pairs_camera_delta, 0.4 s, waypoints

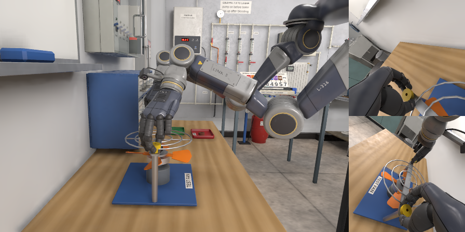R -44 23 831, -2 98 21, -18 20 -96, 19, tips 15 31 124, 24 64 125, 6 66 124, -10 40 62, -21 40 56. L -49 71 600, -2 98 21, 45 -18 88, 21, tips 16 -29 124, 24 -65 125, 6 -66 125, -10 -40 65, -21 -39 59. Base. Camera 359, 2 -98 -21

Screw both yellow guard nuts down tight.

R: position x=-1 y=+0 z=-3 rotation rx=-1.0 ry=+54.0 rz=+11.1 grip=-15 thumb thumb_x=+3 thumb_y=+22 thumb_z=-8 index index_x=-2 index_y=-11 index_z=-3 middle middle_x=+0 middle_y=-12 middle_z=-4 ring ring_x=+0 ring_y=+0 ring_z=-4 little little_x=+0 little_y=+0 little_z=-3 | L: position x=+1 y=+0 z=+0 rotation rx=-1.3 ry=+54.2 rz=+11.3 grip=-16 thumb thumb_x=+2 thumb_y=-26 thumb_z=-10 index index_x=-2 index_y=+13 index_z=-4 middle middle_x=+0 middle_y=+14 middle_z=-6 ring ring_x=+0 ring_y=+0 ring_z=-4 little little_x=+1 little_y=+0 little_z=-4 | base forward=+0 left=+0 turn_left=+0.0
